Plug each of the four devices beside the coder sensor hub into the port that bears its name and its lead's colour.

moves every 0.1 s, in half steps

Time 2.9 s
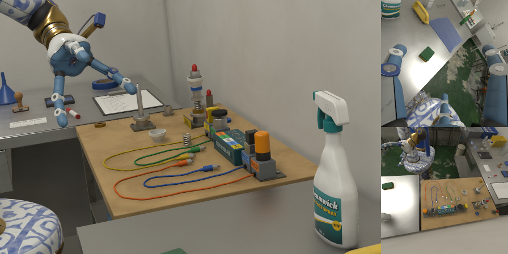C516 R451559524547550427424481438142t500418647i571541647m429541647e377495509

hold
B500502501
B498507505
B496513511
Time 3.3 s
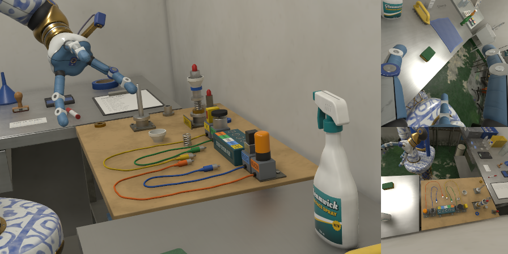C516 R451559527548550428425481437142t500418647i571541647m429541647e377495510

B494520516
B493526520
B491531524
B490534528
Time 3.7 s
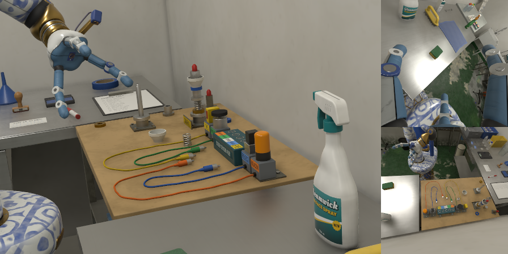C516 R447559545552550431429481432142t500418647i571541647m429541647e375495522

B489537530
B488540531
B488540531
B488539531
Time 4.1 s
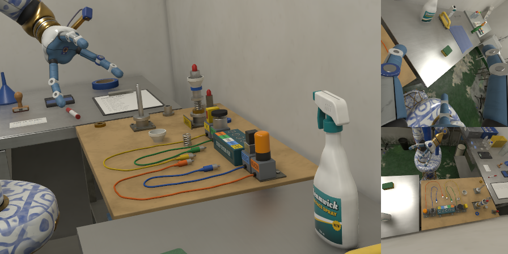C516 R440559570559550436436481426142t500418647i571541647m429541647e371495540

B489537530
B490535527
B491531524
B493525520
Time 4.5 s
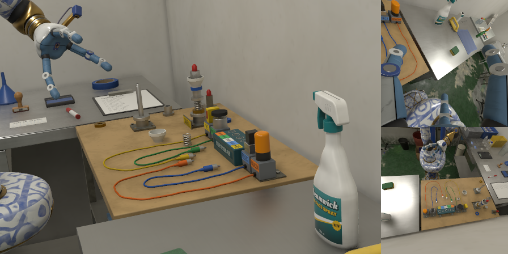C516 R432559590564550441442481421142t500418647i571541647m429541647e366495556

B494520516
B496514511
B498507506
hold
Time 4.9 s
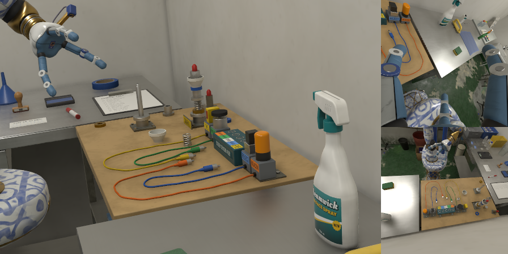C516 R429559597565550443444481419142t500418647i571541647m429541647e363495562

hold
hold
hold
hold
hold
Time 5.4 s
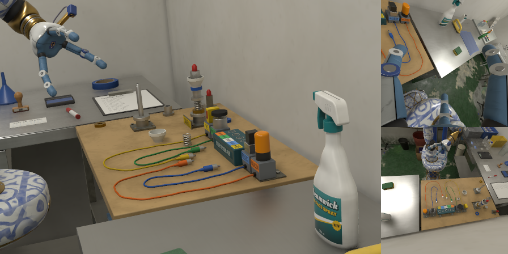C516 R429559597565550443444481419142t500418647i571541647m429541647e363495562

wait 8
R501500501
R508506506t500506500i495497500m505497500
R513512510t500512500i490494500m510494500
R510508507t500511500i490494500m510494500
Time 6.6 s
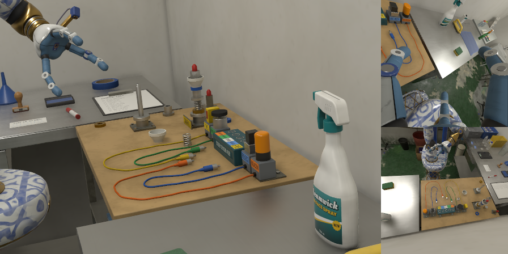C516 R431560598565550443444481420130t500427647i563536647m437536647e364495565

Rt500509499i491495499m509495499
Rt500506500i491495500m509495500
R500500500t500505500i490495500m510495500
Rt500506500i490494500m510494500
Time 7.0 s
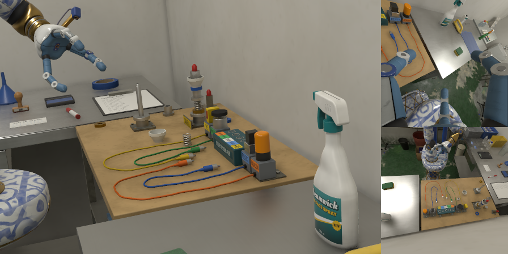C516 R431560598565550443444481419107t500435647i552530647m448530647e364495565

Rt500507500i490494500m510494500
Rt500508500i490494500m510494500
R500502500503502500500t500508500i490494499m510494499
R497506500507504499500t500508500i490494495m510494495
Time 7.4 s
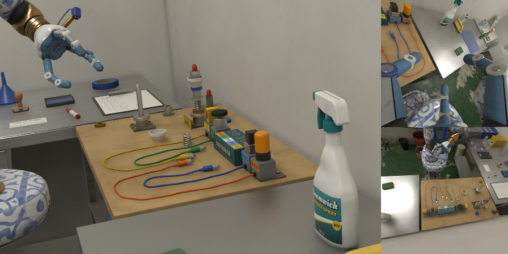C516 R431561598565551443443482420082t500445647i540523646m460523646e364495565

R496512499514510497500t500508500i490494490m510494490
R493520499521516496500t500508500i489494487m511494487
R490528499530520496500t500511496i490494491m510494491
R486534500538528493500t500512491i490494495m510494495e489500497
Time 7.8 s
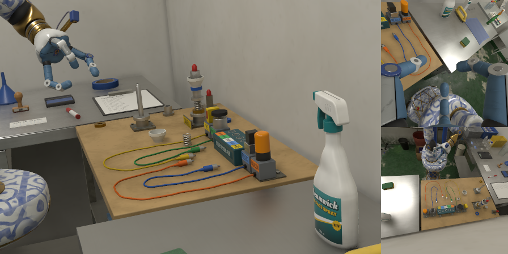C516 R429566598559559445433499426053t500457645i526515633m474515633e364495564

R483538500542536492500t500512489i491495499m509495499e486500500
R480544506548542492500t500512490e489500500
R479546510554550489500t500510494i495497500m505497500e489500497
R473548513559560486500t500507497i496497499m504497499e486500497
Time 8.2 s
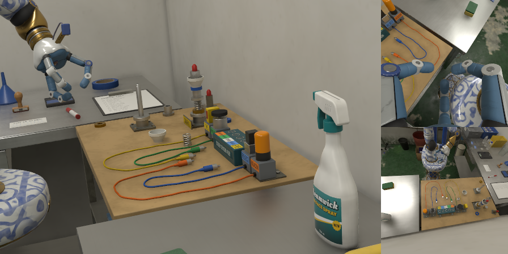C516 R424576600547574452413528459031t500472633i518510633m482510633e361495565

R473548518562568486500t500505499e484502496
R472546525565578489500t500505500i498499500m502499500e484502499
R473542532568588489500t500505500e482500501
R476538538566594487500t500506500e480500503
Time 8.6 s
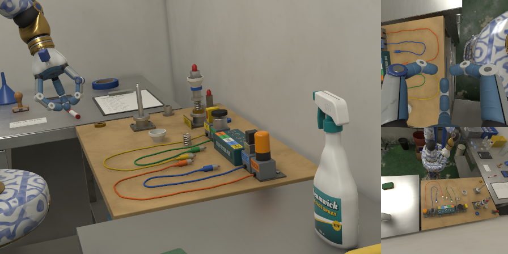C516 R418587606531590469414540532023t500478633i516509633m484509633e358495565

R480534542565604489500t500502499i498499499m502499499e480502506
R489528548566612493500t500505497i492495495m508496495e480502508
R496522552566616496500t500501499i498499499m502499499e480502508
R504514552565622497500t500501501i502501501m498501501e480502511
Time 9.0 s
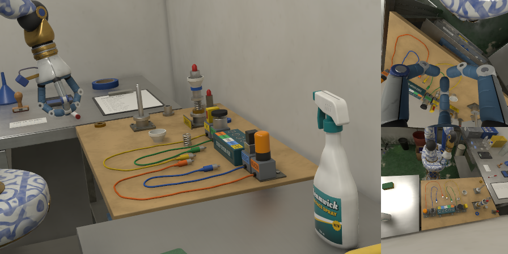C516 R416593618520598495476510597014t500482631i512507630m488507630e354496567

R514508554564628502500e480502514
R525502551564628504500e482502516
R537496545564628507500e483502517
R545490537564626510500e483502520
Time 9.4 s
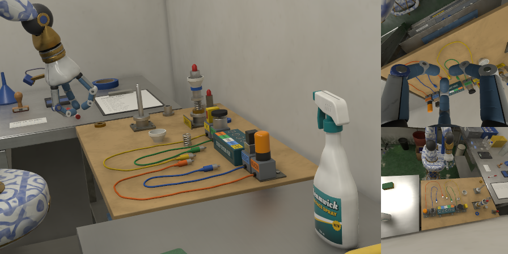C516 R422593629525595521566468568019t500482632i515509632m485509632e350496571

R552486527561622513500e484504521
R558484519561620513500e487504521
R561482507561616513500e490502521
R562482497561610513500e493502521
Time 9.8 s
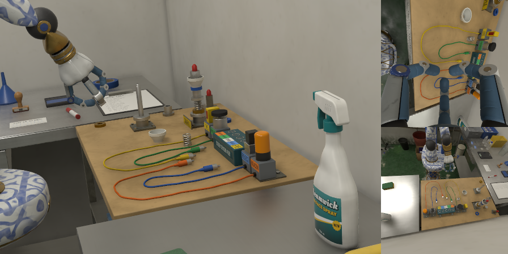C516 R435589633541585533591466476019t500482632i515509632m485509632e348497576

R562482489558602513500e494504523
R561482482557596511500
R555484476554588509500
R548486472548578506500
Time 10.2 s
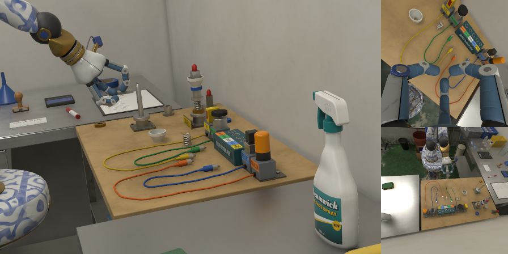C516 R449585628557575533552497415019t500482632i515509632m485509632e347497580

R544488470542568506500
R538490470538560504500
R530492473533550501500
R521492476527540501500
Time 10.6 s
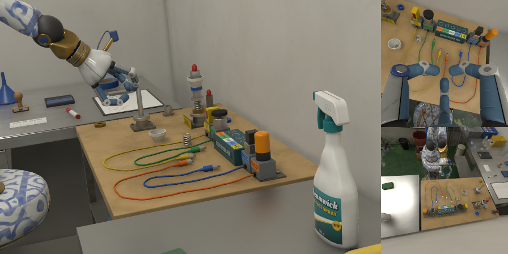C516 R456583622568569526512524404019t500482632i515509632m485509632e347498584

R516494482520528500500
R511496486513520499500
R507500493506510500500
R501500499
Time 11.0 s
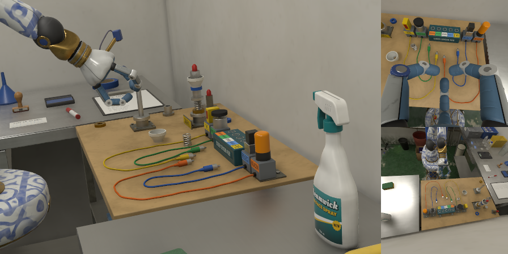C516 R459582619571567523500532405019t500482632i515509632m485509632e348498586

R500500500500500500500
hold
hold
R514508497504504507500
R528516494508506514500
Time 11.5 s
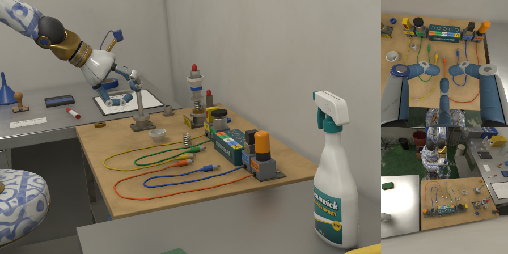C516 R460583619570568523498534406019t500482632i515509632m485509632e349498586

R534520494510508518500e558492499
R531522494508510520500e558494499
R531522494508510517500e558496499
R534520494508508517500e558498496
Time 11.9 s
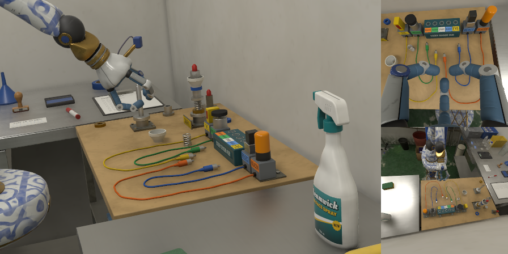C516 R467588618561575523487539409019t500482632i515509632m485509632e362496586

R533518493508508517500
R531520492507510516500
R530522493507510516500
R531522494507510516500
